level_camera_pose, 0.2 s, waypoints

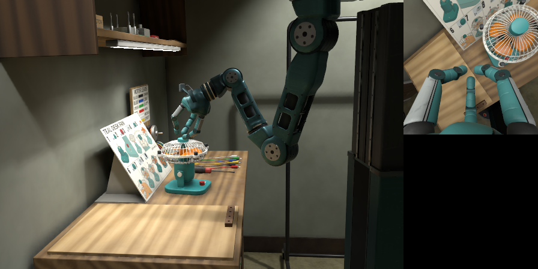R -71 242 1308, -46 85 25, 87 38 30, 16, tips 0 -17 152, 14 8 153, -14 8 152. Base. Camera 495, -1 19 98, 100 3 0
R482561577454585525587538530016t500500500i500500500m500500500 B500500500

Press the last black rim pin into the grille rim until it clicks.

R480558569448582523582541540017
